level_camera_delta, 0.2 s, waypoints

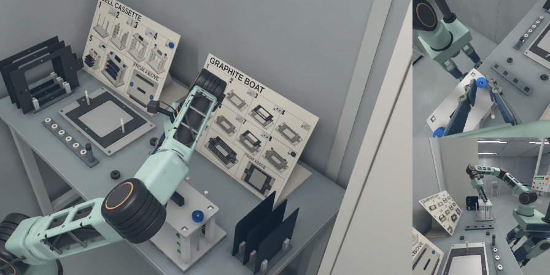R -131 923 824, -50 86 -8, -17 -1 99, 27. Base. Camera 1135, 1 70 71, 100 -1 0

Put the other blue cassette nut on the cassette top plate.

R499501500500500500474 B500500500
